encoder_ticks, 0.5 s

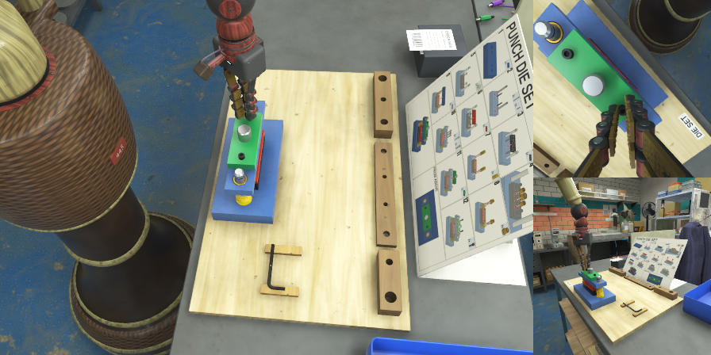R joints -17 6 48 101 0 24 -42, 455 132 1031, 1 0 -100, -86 51 -1, 9. Torso joints 421. Base. Camera 713 -472 1774, -19 51 -84, 96 28 -5
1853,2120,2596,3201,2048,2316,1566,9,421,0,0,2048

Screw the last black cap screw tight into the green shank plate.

1853,2121,2594,3204,2048,2312,2337,6,421,0,0,2048
